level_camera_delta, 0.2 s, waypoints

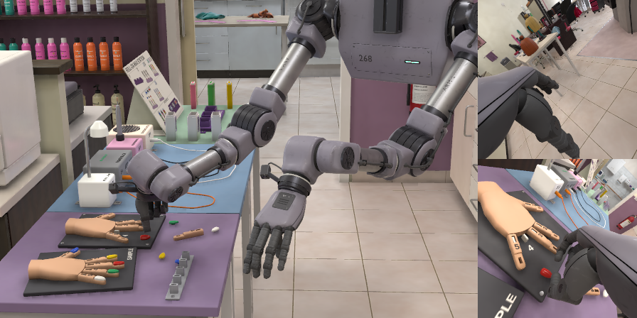R -247 700 1669, -1 100 3, -9 -3 100, 9, tips 16 30 108, 22 64 110, 5 44 74, -11 40 66, -27 37 59. L 38 600 1257, -11 99 -9, 48 14 87, 96, tips 15 12 123, 26 -105 124, 5 -106 125, -16 -106 122, -40 -102 103. Base. Camera 739, -1 30 95, 100 2 0

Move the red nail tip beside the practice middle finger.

R493499507508475504499t500500500i500500500m500500499r500500500l500500500 L500500500i500500500m500500500 B500500500
